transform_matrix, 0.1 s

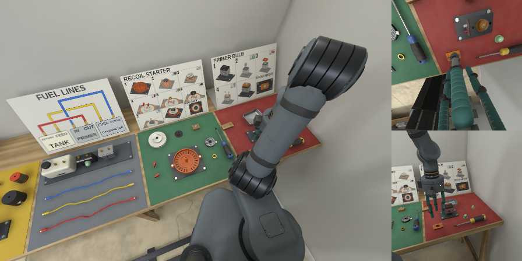R 443 26 104, 0 0 -100, 93 -37 0, 50. Camera 4 192 772, 51 18 -84, 33 -94 0
matrix: 0.365 0.931 0.004 0.443 0.931 -0.365 0.003 0.026 0.005 0.003 -1.000 0.104; gripper: 0.050

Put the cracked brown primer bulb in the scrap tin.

matrix: 0.366 0.931 -0.003 0.485 0.931 -0.366 0.003 0.022 0.002 -0.004 -1.000 0.115; gripper: 0.046
